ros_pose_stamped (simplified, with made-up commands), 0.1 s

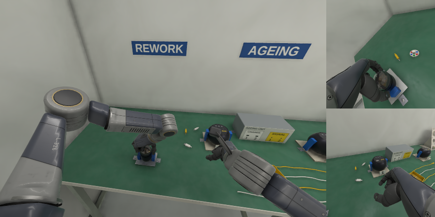R 472 -125 940, 34 41 -85, 77 -64 0, 14, tips 15 26 125, 15 67 125, 6 43 75, -10 40 67, -22 39 60. L 514 162 855, 0 0 -100, -21 -98 0, 63, tips 16 -8 125, 24 -85 126, 6 -85 126, -10 -40 65, -22 -40 57. Base. Camera 122 13 1374, 82 13 -56, 16 -99 0
right_pose: {position: {x: 0.4723, y: -0.1254, z: 0.9395}, orientation: {x: -0.869, y: -0.411, z: -0.251, w: 0.117}}
right_gripper: {position: 0.0139}
right_thumb: {thumb_x: 0.0152, thumb_y: 0.0262, thumb_z: 0.1245}
right_index: {index_x: 0.0151, index_y: 0.0669, index_z: 0.1253}
right_middle: {middle_x: 0.0064, middle_y: 0.0435, middle_z: 0.0745}
right_ring: {ring_x: -0.0100, ring_y: 0.0404, ring_z: 0.0665}
right_little: {little_x: -0.0218, little_y: 0.0387, little_z: 0.0600}
left_pose: {position: {x: 0.5144, y: 0.1618, z: 0.8551}, orientation: {x: 0.995, y: -0.105, z: 0.001, w: 0.001}}
left_gripper: {position: 0.0628}
left_thumb: {thumb_x: 0.0155, thumb_y: -0.0076, thumb_z: 0.1247}
left_index: {index_x: 0.0238, index_y: -0.0854, index_z: 0.1258}
left_middle: {middle_x: 0.0063, middle_y: -0.0854, middle_z: 0.1257}
left_ring: {ring_x: -0.0098, ring_y: -0.0402, ring_z: 0.0647}
left_little: {little_x: -0.0220, little_y: -0.0400, little_z: 0.0574}
base: {forward: 0.0000, left: 0.0000, turn_left: 0.000}

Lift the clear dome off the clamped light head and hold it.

right_pose: {position: {x: 0.4724, y: -0.1254, z: 0.9396}, orientation: {x: -0.869, y: -0.411, z: -0.251, w: 0.117}}
right_gripper: {position: 0.0143}
right_thumb: {thumb_x: 0.0154, thumb_y: 0.0263, thumb_z: 0.1246}
right_index: {index_x: 0.0148, index_y: 0.0677, index_z: 0.1254}
right_middle: {middle_x: 0.0063, middle_y: 0.0434, middle_z: 0.0746}
right_little: {little_x: -0.0210, little_y: 0.0387, little_z: 0.0598}
left_pose: {position: {x: 0.5150, y: 0.1630, z: 0.8559}, orientation: {x: 0.945, y: -0.328, z: 0.000, w: 0.001}}
left_gripper: {position: 0.0618}
left_thumb: {thumb_x: 0.0150, thumb_y: -0.0082, thumb_z: 0.1247}
left_index: {index_x: 0.0238, index_y: -0.0860, index_z: 0.1258}
left_middle: {middle_x: 0.0063, middle_y: -0.0857, middle_z: 0.1257}
left_ring: {ring_x: -0.0098, ring_y: -0.0403, ring_z: 0.0660}
left_little: {little_x: -0.0215, little_y: -0.0400, little_z: 0.0580}
base: {forward: -0.0001, left: 0.0001, turn_left: 0.000}
